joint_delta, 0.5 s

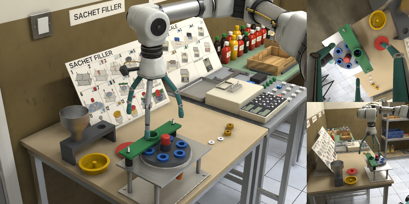R joints 104 67 -103 109 -86 88 -50, 448 -292 209, 0 0 -100, 2 -100 0, 170, tips 0 -90 201, 80 46 200, -80 46 200. Torso joints 430. Base. Camera 262 724 776, 16 -88 -44, -98 -17 -1

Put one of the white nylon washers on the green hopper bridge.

R512516508507508518496490t500505499i494496499m507496499 B500500500
